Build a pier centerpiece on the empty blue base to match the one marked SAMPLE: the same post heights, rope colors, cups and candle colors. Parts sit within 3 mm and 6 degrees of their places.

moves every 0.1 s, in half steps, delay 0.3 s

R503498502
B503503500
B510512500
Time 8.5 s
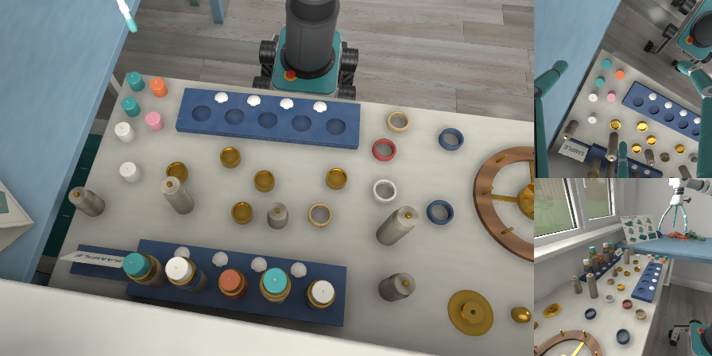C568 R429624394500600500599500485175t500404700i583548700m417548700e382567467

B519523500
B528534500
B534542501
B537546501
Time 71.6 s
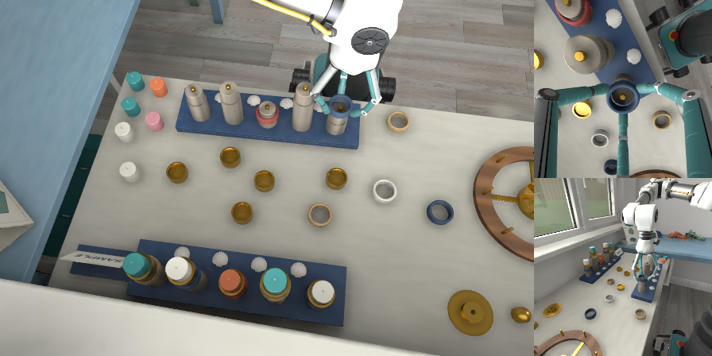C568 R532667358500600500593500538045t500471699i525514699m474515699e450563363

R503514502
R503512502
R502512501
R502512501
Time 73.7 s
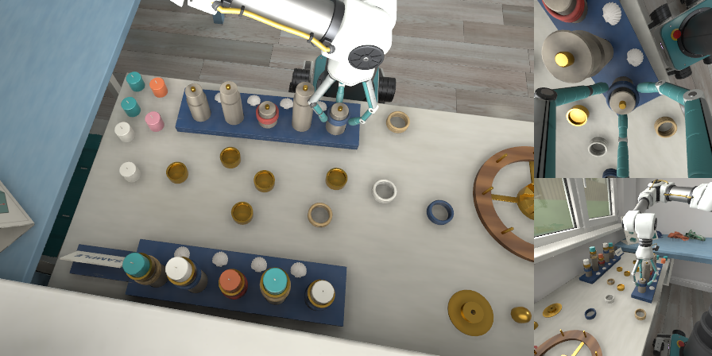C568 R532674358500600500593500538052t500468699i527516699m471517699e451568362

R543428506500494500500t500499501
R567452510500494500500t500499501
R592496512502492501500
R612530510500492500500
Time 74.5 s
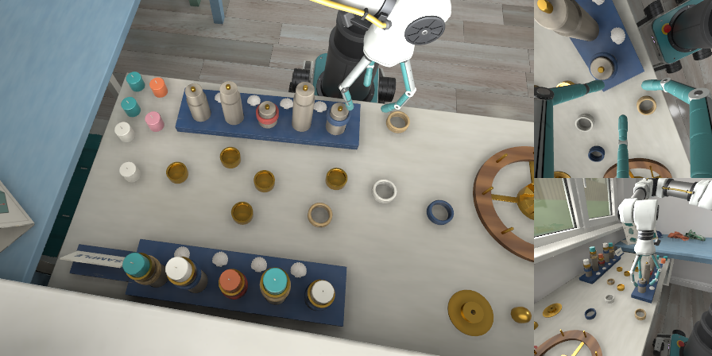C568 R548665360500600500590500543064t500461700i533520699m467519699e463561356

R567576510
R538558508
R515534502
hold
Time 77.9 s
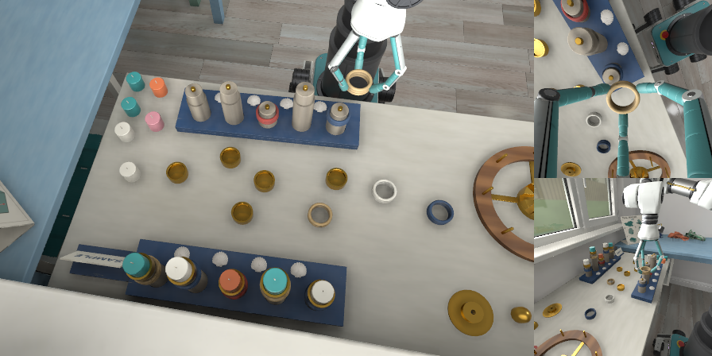C568 R536650361500600500591500541045t500472699i525515699m474516699e450555366

R455522500
R481522500
R497516501
R502508501
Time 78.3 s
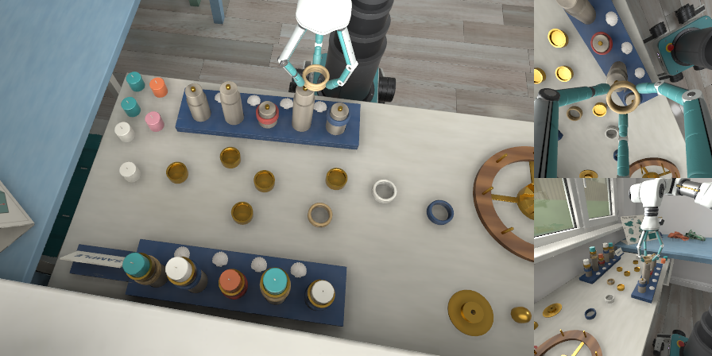C568 R516647361501600500592499539045t500472699i525515699m474516699e432559384

hold
hold
hold
R502502501
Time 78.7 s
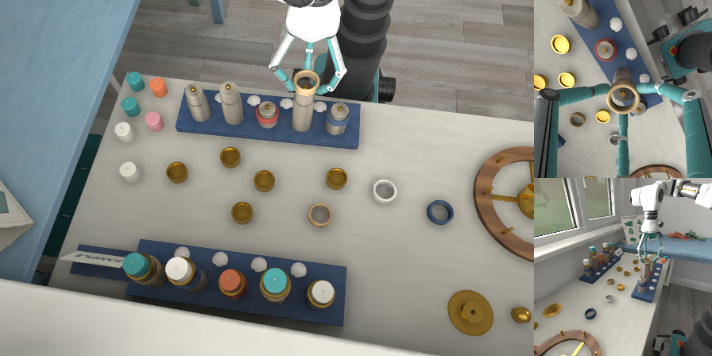C568 R513650361500600500592500539045t500472699i525515699m474516699e431561385

R500506500t500511497m515489495
R500514500
R502522501
R502532501e497512498
R503540502
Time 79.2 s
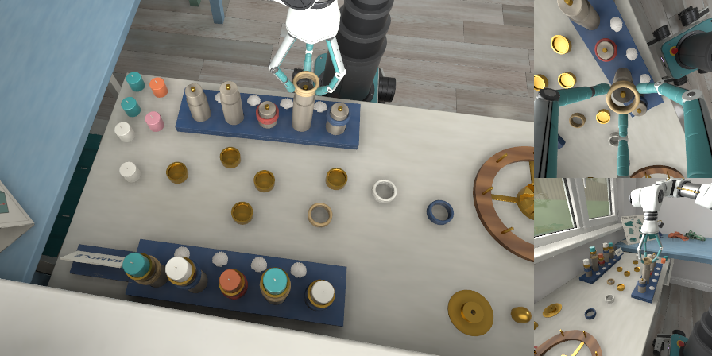C568 R513651361500600500592500538045t500472699i525515699m474515699e431561385

R503538502
R502532501
R502520501
hold
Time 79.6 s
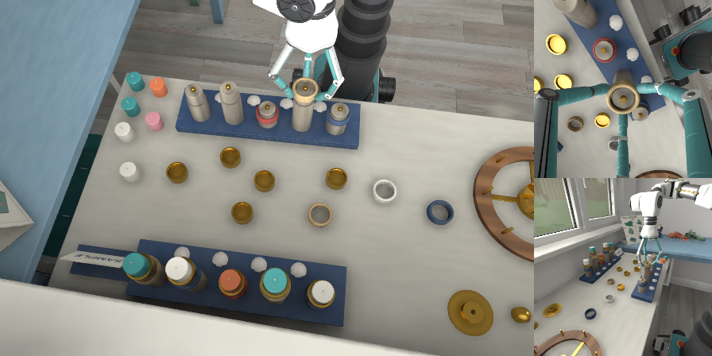C568 R513657361500600500592500538045t500471699i525514699m474515699e431563384

hold
hold
Rt500508498i489494497m511492497
R503500502500498500500t500503499i496498499m504497499
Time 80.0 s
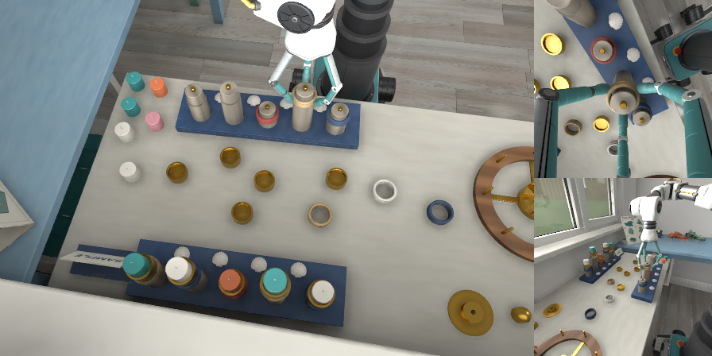C568 R513660361500600500592500538045t500471699i525514699m474515699e431565382

Rt500499500i501500500m499500500
R502498501500500500500t500499500i501501500m499501500
Rt500499500i502501500m499501500
R502494501t500498500i502501500m498501500
R503484502t500494500i505503500m495503500
R503468502t500493500i506503500m495503500
R504438500
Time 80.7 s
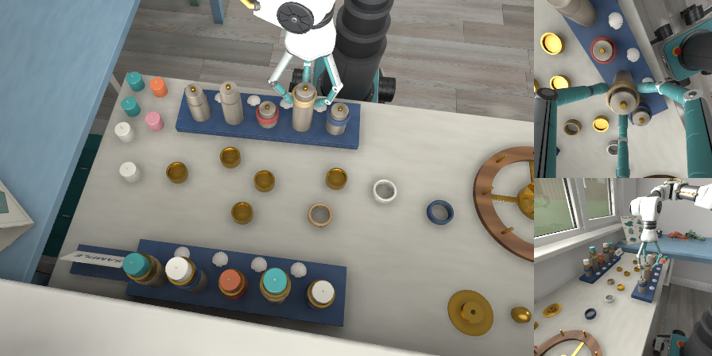C568 R513660361500600500592500539050t500469699i527516699m472516699e431565383

R507412497t500498501
R518412490e505456510
R536432478e525464483
R559474460e548476448
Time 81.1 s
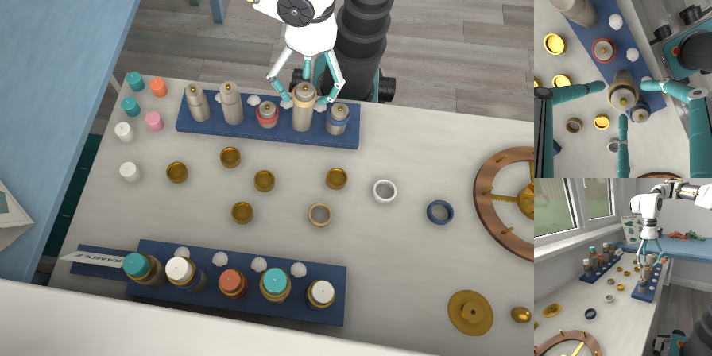C568 R513656361500600500592500539062t500462699i532519699m467519699e431563384

R581512440e572492418
R597538429
R603550424
R606554423
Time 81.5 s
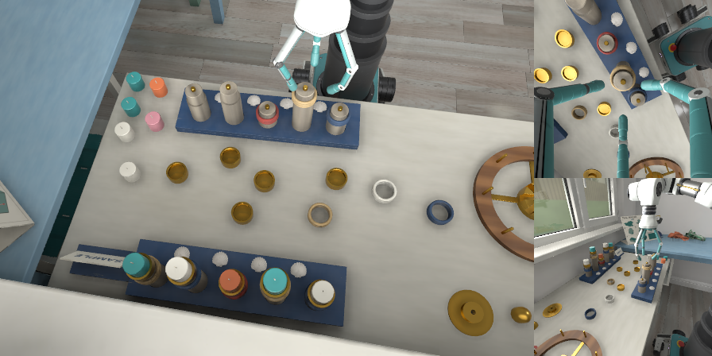C568 R518645357500600500592500539063t500462700i533519699m467519699e434557381

R606554423
R606554423
R606554423
R606556423e605540436
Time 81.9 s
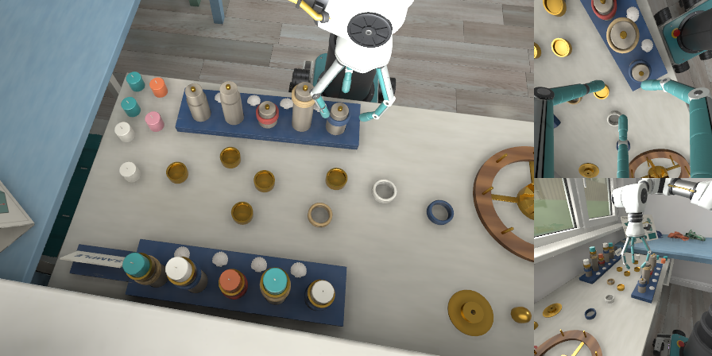C568 R533652345499600501592500539063t500462700i533519699m467519699e450558365

R606556423e608542443
R607556421e608544450
R606554423
R606554423497502498500
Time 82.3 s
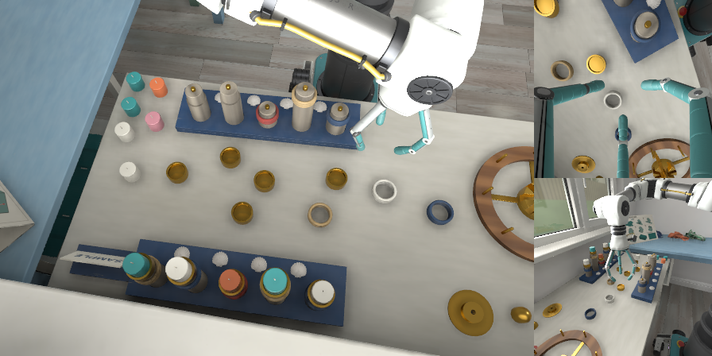C568 R550661333499600501592500539063t500462700i533519699m467519699e468564352

R605556425
R599558428
R589560436
R562554454
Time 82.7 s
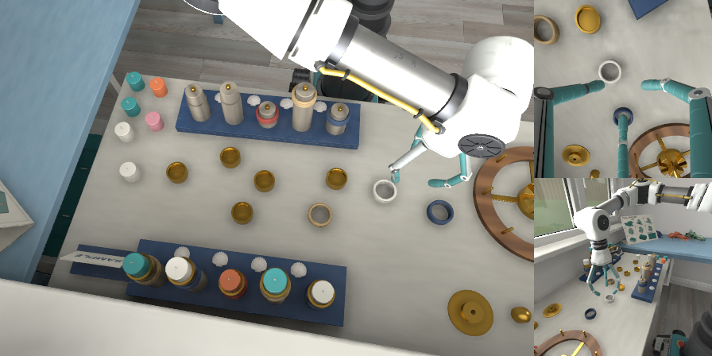C568 R567670320499600501592500538063t500462700i533519699m467519699e487571344

R537544476
R515526491
R506512499
hold
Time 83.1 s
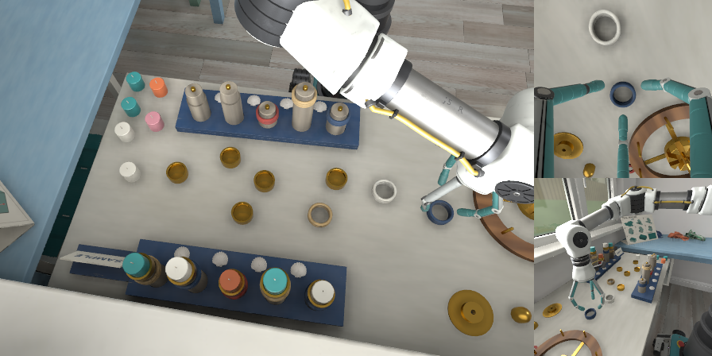C568 R582680309500600501593500538063t500462700i533519699m467519699e504581341

hold
hold
R502518501
R502534501t500503500i498499501m502499501
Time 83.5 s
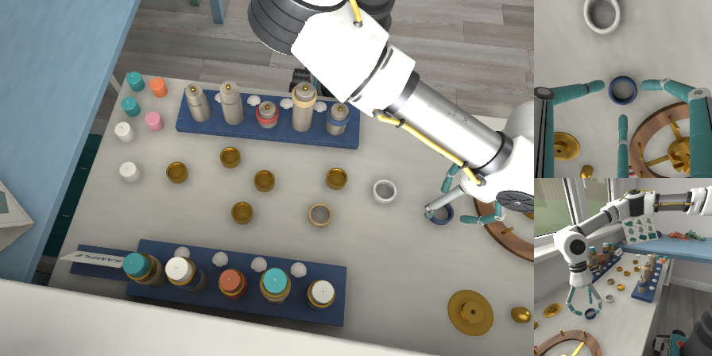C568 R584683307500600500593500538063t500462700i533519699m467519699e506583341

R502542501t500505500i496498501m504498501
R502534501t500505500i494497500m506496500
R501520503500498500500t500505500
Rt500506500i495497500m505497500
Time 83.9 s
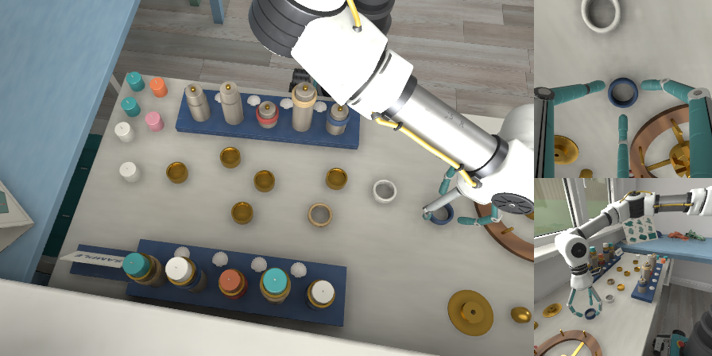C568 R584687307500600500593500538061t500463700i532518700m468519700e506585341

Rt500502500i498499500m502499500
Rt500505498i493496498m507496498
R502498501t500510497i487492496m513492496
R502494501t500512496i484491495m516490495
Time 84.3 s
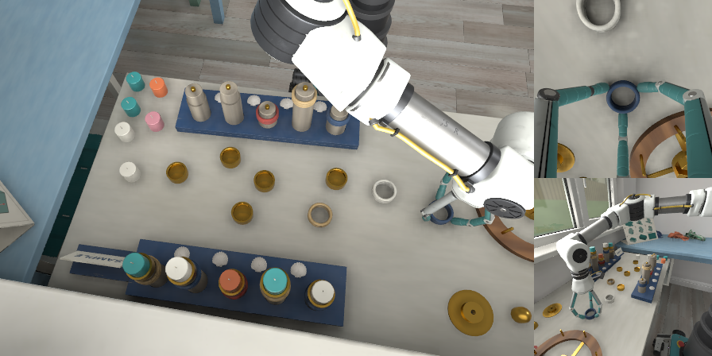C568 R584690308500600500592500539048t500470700i527515700m473516700e506587341

R502482501t500512497i485491496
R498464503
R484434511t500511498
R464406522
R439394537
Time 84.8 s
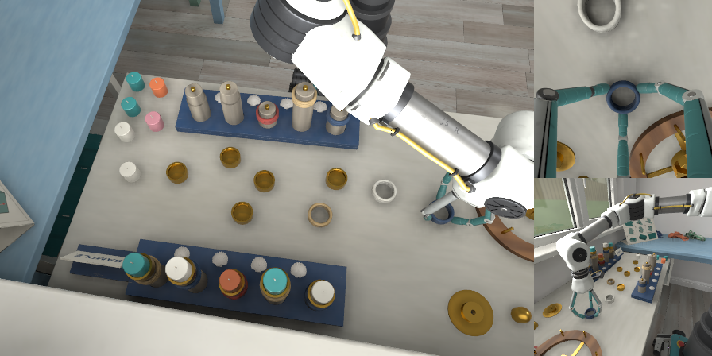C568 R584689307500600500592500539045t500471698i525515699m474515699e506587341

R416398550
R396416559502502501500
R384428566e376440537
R378442569
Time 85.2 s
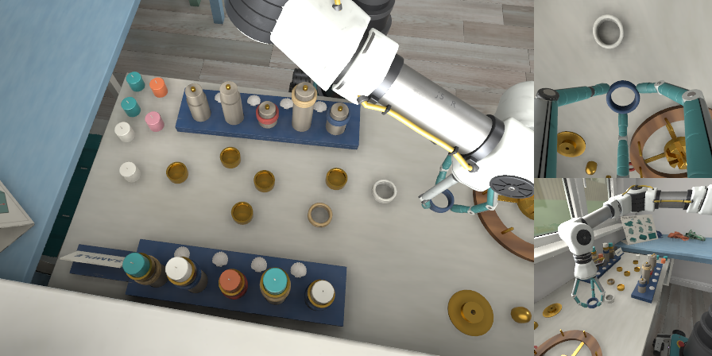C568 R577675311501600500592500539045t500471699i525515699m475515699e499579342

R374448571
R373454573
R373456573
R373456573
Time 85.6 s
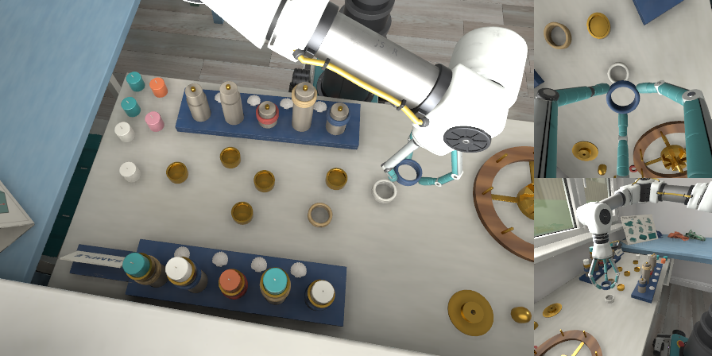C568 R558664321501600499593500538045t500471699i525515699m475515699e479568347

R374456571
R375456572e380480602
R374456574
R374456574
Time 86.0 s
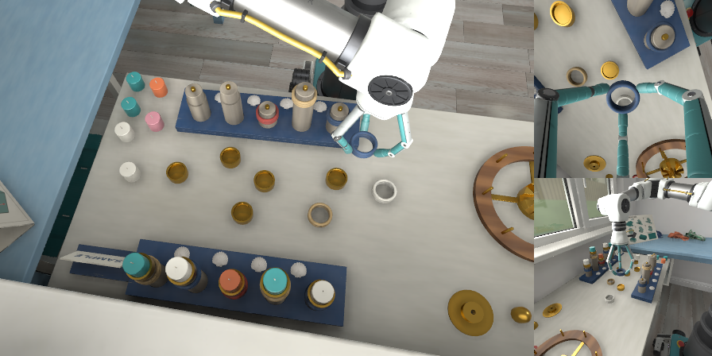C568 R537657332501600500593499538045t500471699i525515699m475515699e457563358

R373456573
R373456573
R374456571
R374462574e419534657
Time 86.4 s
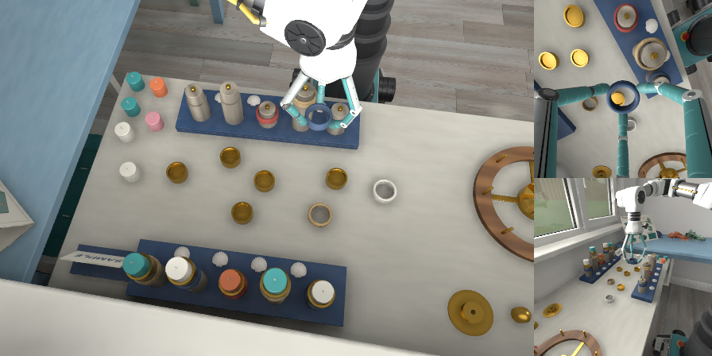C568 R516650344501600500593499538045t500471699i525515699m475515699e438560376

R374472574e429542663
R378494572501500503500
R388518564
R417550549
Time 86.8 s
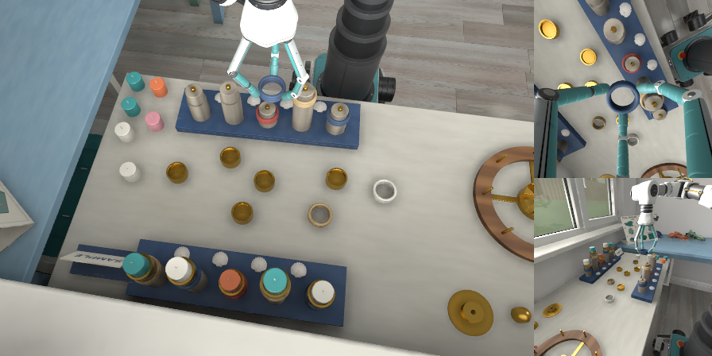C568 R494644355501600500593499538045t500471699i525515699m475515699e421564400

R446568532
R475562517
R490544508
R500524504
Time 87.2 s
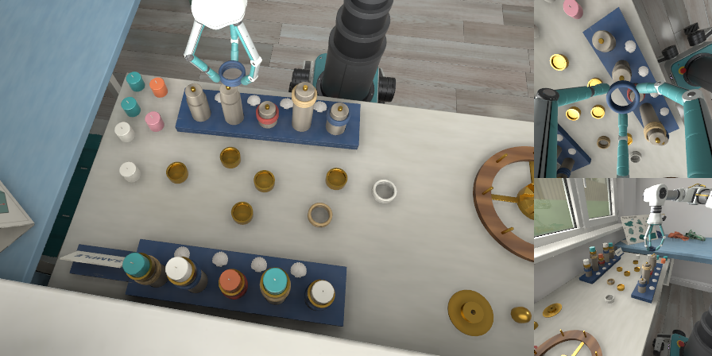C568 R477648364501600500593499538045t500471699i525515699m475515699e413573424

hold
hold
hold
hold
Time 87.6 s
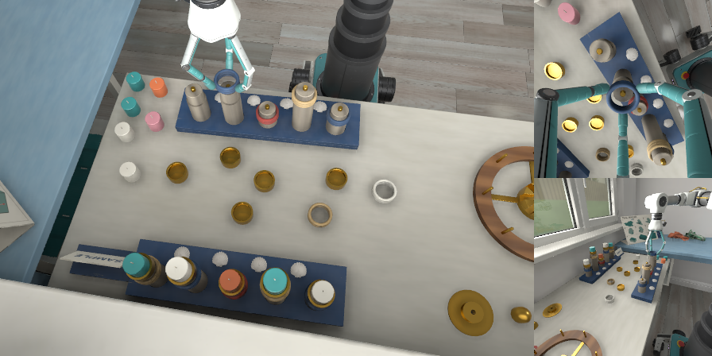C568 R474655366500600500593500538045t500471699i525515699m475515699e412577428

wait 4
R503502499
R503506499
R503514499
R503520502
R503530502
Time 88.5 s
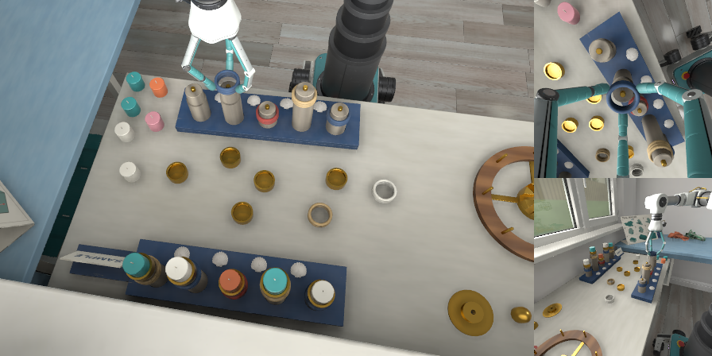C568 R475655366500600500593500538045t500471699i525515699m475515699e412577428

R503538502
R502538501
R502532501
R502520501
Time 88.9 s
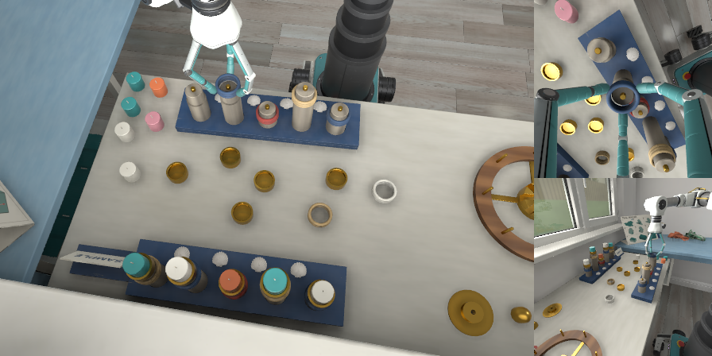C568 R475659366500600500593500538045t500471699i525515699m475515699e412578427

hold
hold
Rt500510498m515490495
hold
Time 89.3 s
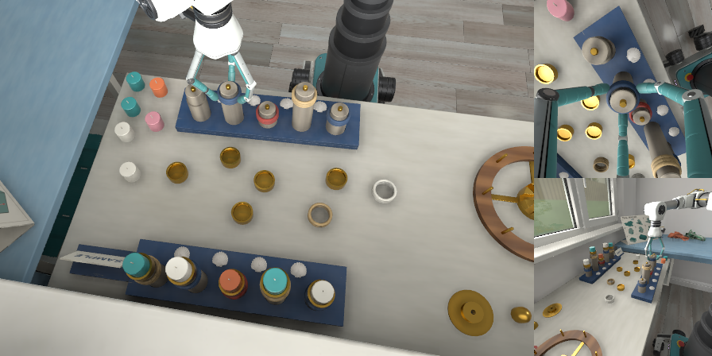C568 R475665366500600500593500538045t500471699i525515699m475515699e412579427

hold
R503498502500498500500t500505499i492496498m508495498
Rt500501500i500501500m500501500
Rt500499500i501501500m499501500
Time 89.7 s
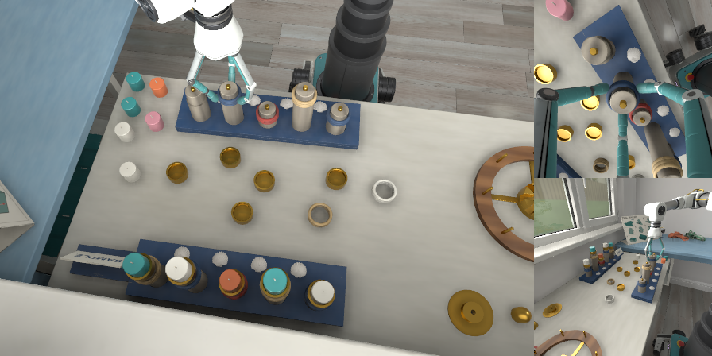C568 R475665366500600500593500538045t500470699i525514699m475514699e412579426

R502496501500500500500t500499500i501501500m499501500
Rt500498500i502501500m499501500
R502494501t500497500i502501500m498501500
R502484501t500494500i506503500m494503500
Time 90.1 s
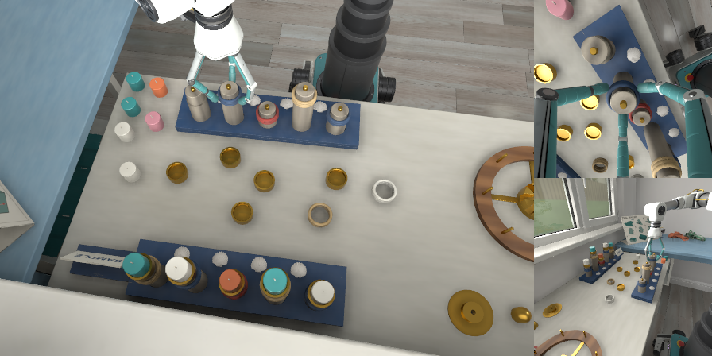C568 R475665366500600500592500539049t500469699i527516699m473515699e412579426

R503468502t500494500
R504440500
R507416497
R513412487m499501501
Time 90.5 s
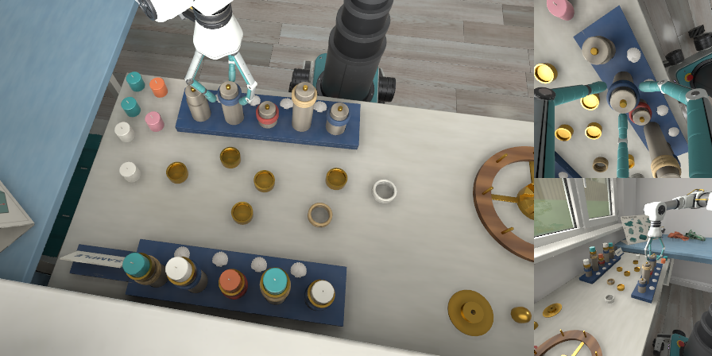C568 R475664366500600500592500538059t500464699i531518699m469518699e412579427

R524430473
R544470450
R559508426
R573536412
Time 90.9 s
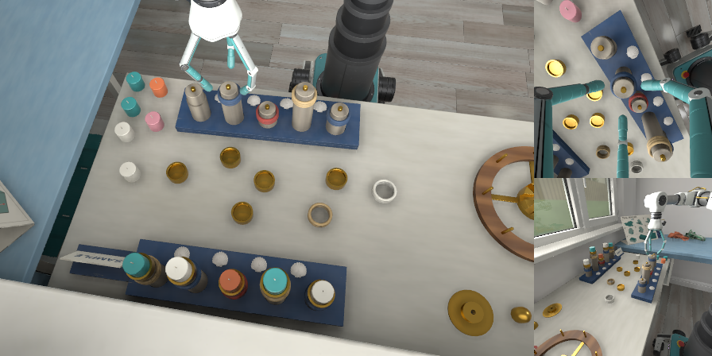C568 R476652365500600500592500538064t500461699i533519699m466519699e412577427

R578548405e547462367
R581552403e555468369
R581552403e566478371
R582554401e565498380
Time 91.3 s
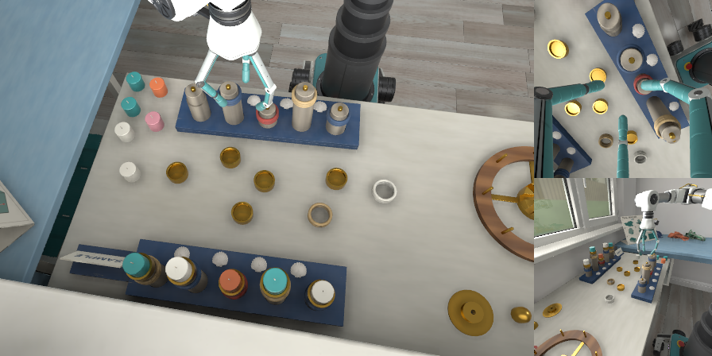C568 R485653353500600501592500538064t500461699i533519699m466520700e416572411

R582556401e572510384
R581556403
R581556400
R581554400
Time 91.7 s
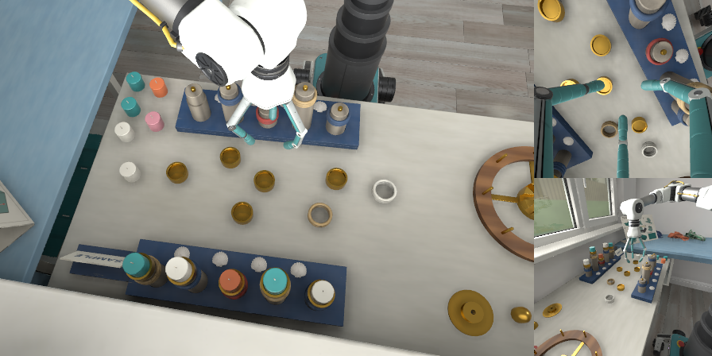C568 R498662337500600501592500538064t500461699i533519699m466520700e426568388

R581554403
R577558409
R568558420
R548554443
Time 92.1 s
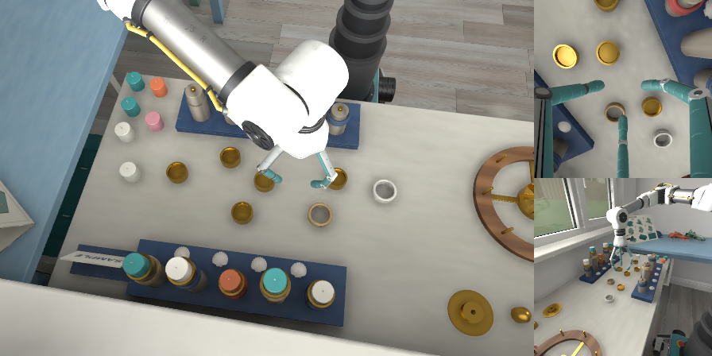C568 R510671320500600501592500538064t500461699i533519699m466520700e440571370

R528542468
R512526489
hold
hold
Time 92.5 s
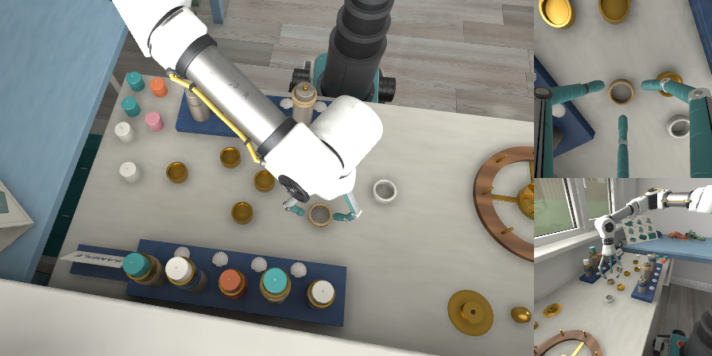C568 R521681308500600501592500538064t500461699i533519699m466520700e453578358

hold
hold
R502516501
R502534501t500502501i498499501m503498500
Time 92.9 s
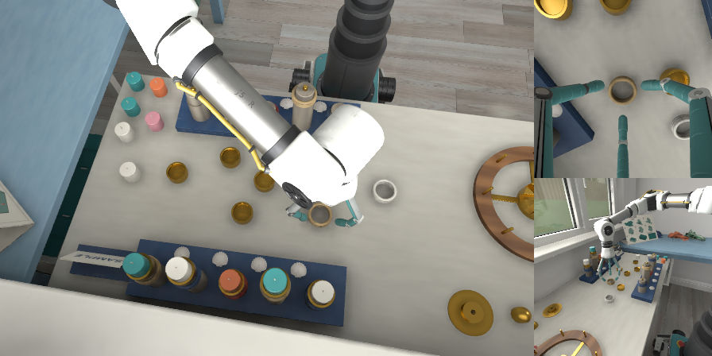C568 R521684307500600500592500538064t500461699i533519699m466520700e455580357

R502542501t500504501i496498501m505497500
R502536501t500507500i494496500m507496499e505516496
Rm505497500
R501508503t500506500i495497500m504497500
Rt500501500i498499500m501499500
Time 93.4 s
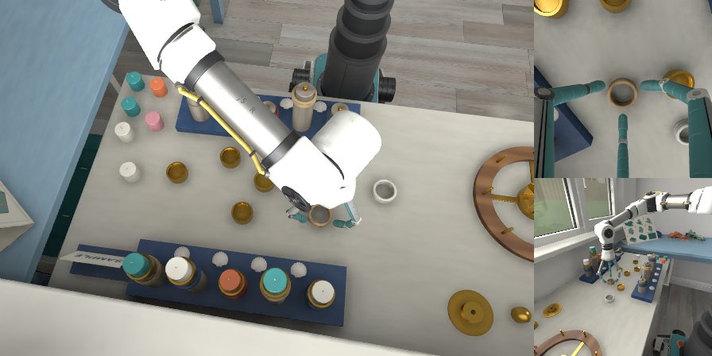C568 R521688307500600500592500538059t500464700i531518700m469518700e455582357

Rt500505499i493496498m507496498
R502498501t500510497i487493496m513493496
R502494501t500512497i484491496m516491496
R502484501i485491496
R501468503
R495436508500502500500
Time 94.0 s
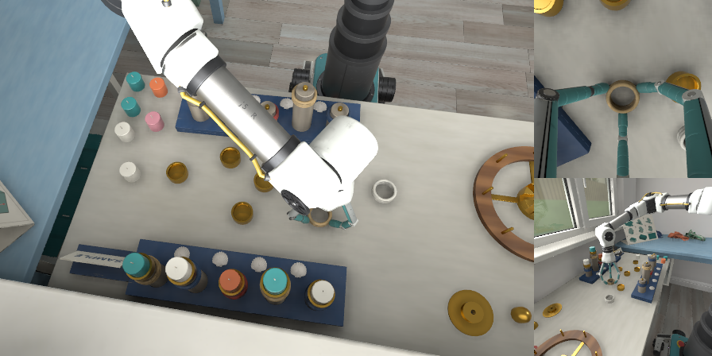C568 R521691307500600500592500538046t500470699i525515699m474515699e456583356

R486408517m515492496
R468390534
R450390551500502500500
R432402568500504500500
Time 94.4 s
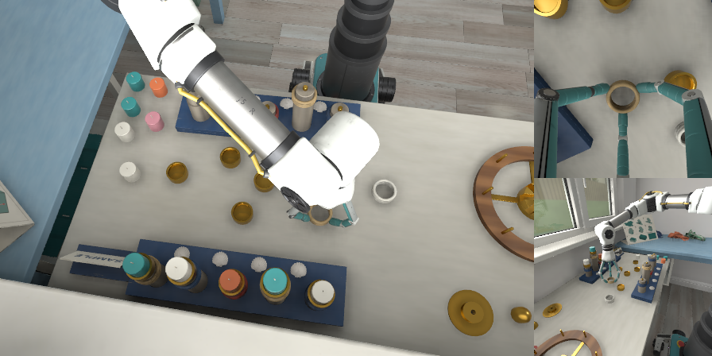C568 R521686307500600500592500538045t500471699i525514699m475515699e455581357

R419418581
R411434590e413468599
R406448594502502501500
R402458597
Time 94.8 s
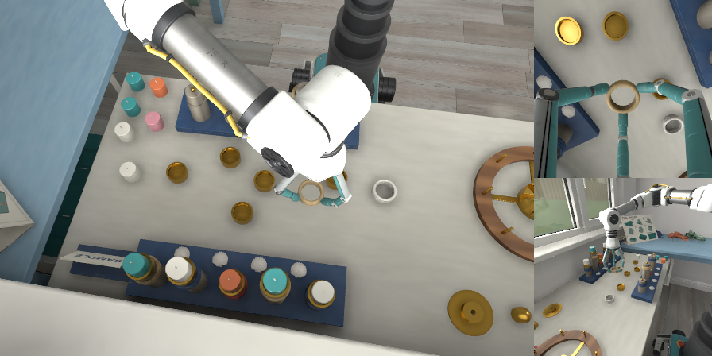C568 R514670314500600499593500537045t500471699i525514699m475515699e445572365

R401462598502504501500
R401466598i484492496
R401466598
R401466598502502501500
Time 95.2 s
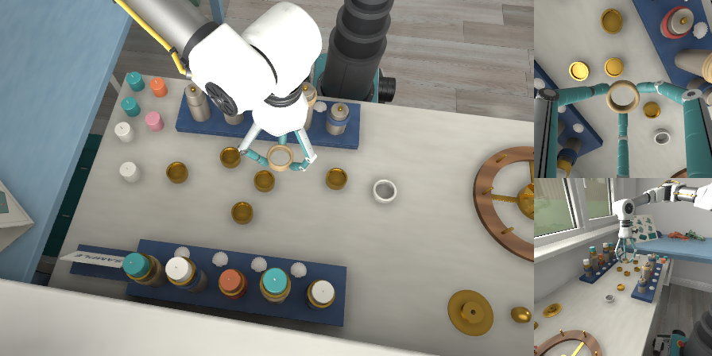C568 R498660328500600499593500536045t500471699i525514699m475515699e430567383

R401466598502502501500
R403470599502504501500
R403478599
R405492596
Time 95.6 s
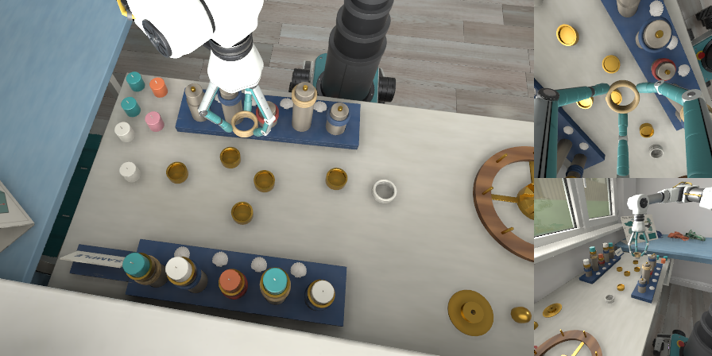C568 R482655344501600499594500534045t500471699i525515699m475515699e418570405

R410510589503502502500
R432532568
R456546546
R480546523501502503500
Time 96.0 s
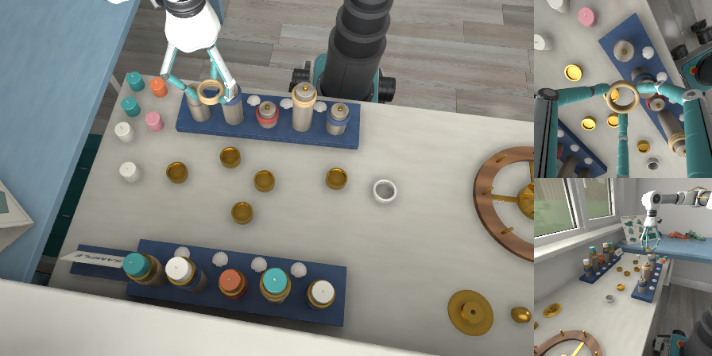C568 R465651359501600499595500533045t500471699i525515699m475515699e412578431

R494534510
R500518504
hold
hold
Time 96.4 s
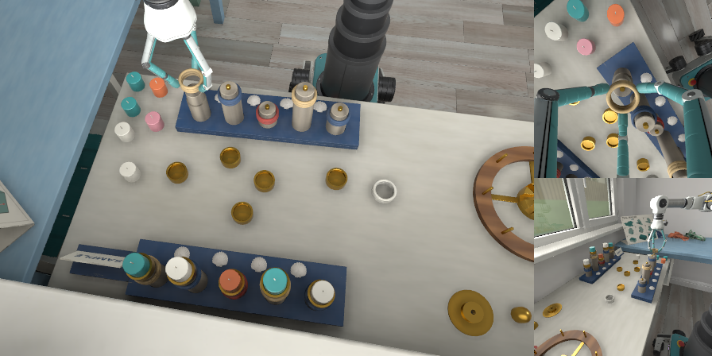C568 R456657368500600500595500532045t500471699i525515699m475515699e411585445

hold
R503502499
R504506498
R504514498
R503522499
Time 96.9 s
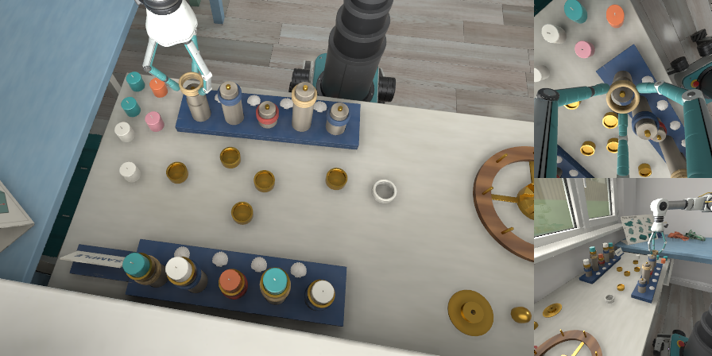C568 R455660369500600500595500531045t500471699i525515699m475515699e411585446

R503532502
R503540502
R502538501
R502532501
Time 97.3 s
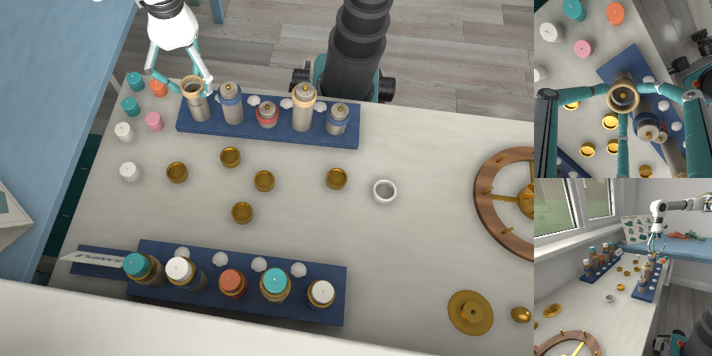C568 R456662368500600500595500531045t500471699i525515699m475515699e411585445

R502520501
hold
hold
hold
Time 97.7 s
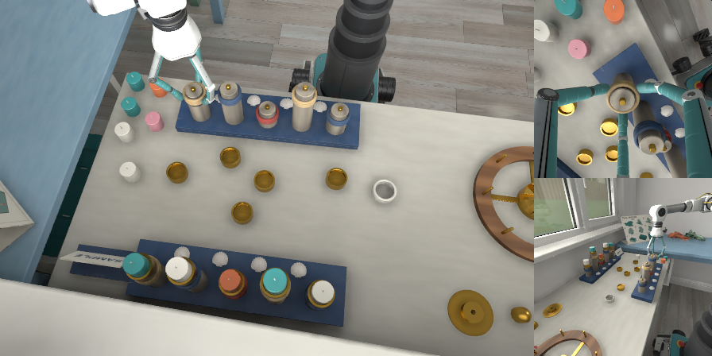C568 R455669368500600500595500531045t500471699i525515699m475515699e411586444

R503500502500498500500t500508498i488494497m511494497
Rt500503499i496498499m504498499
Rt500499500i501500500m499500500
R502498501500500500500t500499500i501501500m499501500
R502498501500502500500t500498500i501501500m499501500
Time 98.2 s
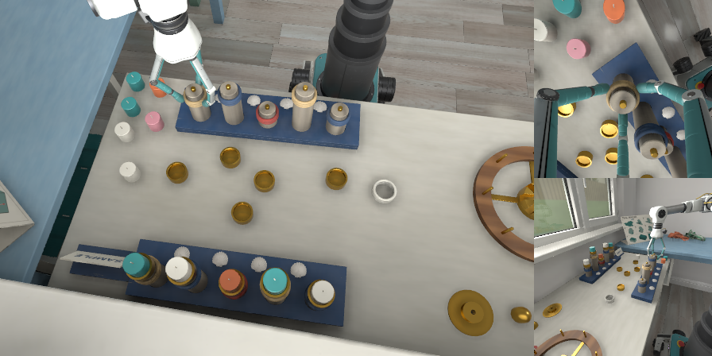C568 R455670368500600500595500531046t500471699i525515699m475515699e411586444

R502494501t500498500i502501500m498501500
R503484502t500495500i505503500m495503500
R503468502t500494500i506503500m494503500
R503438499i505503500
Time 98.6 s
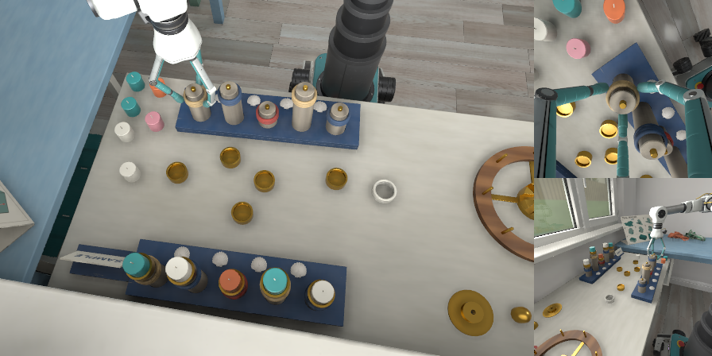C568 R455670368500600500595500532050t500468699i527516699m473516699e411586444

R504414498
R510412485500498500500m499501500
R516430468t500501501i498499500m502499500
R527470439500496500500t500503500i495497499m505498499e498466425
